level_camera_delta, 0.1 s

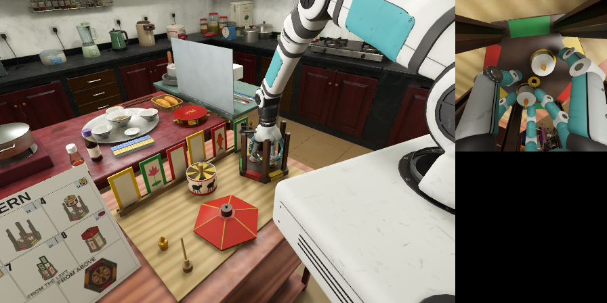R 139 582 808, 5 100 -3, 87 -3 49, 43, tips 0 -39 147, 78 -25 147, 8 11 148, -21 30 147, -32 -10 147. Base. Camera 642, -2 56 83, 100 3 0

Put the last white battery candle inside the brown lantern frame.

R500506500500500500498t500500500i500500500m497498499r500500500l503502499 B500500500
